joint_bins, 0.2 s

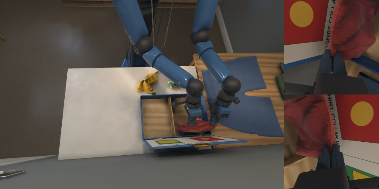R joints -30 29 73 -19 -67 -50, 677 56 204, 63 3 -77, 77 -14 63, 6. L joints 0 22 84 13 -69 -103, 699 169 205, 60 -20 -78, -77 14 -63, 6. Torso joints 762. Base. Camera 690 -271 947, -29 14 -95, 25 97 7

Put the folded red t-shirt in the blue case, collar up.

126 125 122 121 139 135 10 130 124 123 134 141 121 9 128 128 128 128
